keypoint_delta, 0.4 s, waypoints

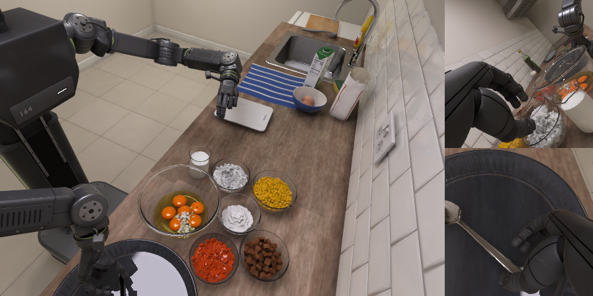R -180 636 162, 64 75 -19, -70 45 -56, 35, tips 13 15 104, 19 63 106, 5 63 104, -8 34 55, -18 33 50. L 46 508 625, -5 79 -61, 7 61 79, 23, tips 13 -22 104, 20 -57 105, 5 -57 105, -8 -34 55, -18 -33 50. Camera 664, 7 73 68, 100 -10 0

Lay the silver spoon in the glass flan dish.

R495501495508495508494505497t500500500i500500500m498522503r500501500l500500500 L500500499500497497501503504t500499500i499500500m500500500r500500500l500500500
